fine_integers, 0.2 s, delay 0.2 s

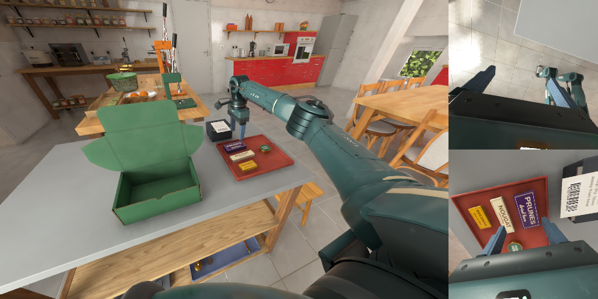R 622 -351 106, 0 -1 -100, 100 -4 0, 74. L 353 484 187, 0 0 -100, 0 -100 0, 110. Base. Head -26 36. Camera 108 -38 447, 73 -35 -59, -43 -90 0
62218,-35120,10594,22630,21770,-128,7400,35299,48415,18708,-31414,3,-4,11000,0,0,0,-4495,6311

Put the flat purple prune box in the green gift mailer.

63175,-35118,6040,22292,22113,-122,7400,35301,48410,18711,-31416,0,-4,11000,-6,-15,0,-4480,6310
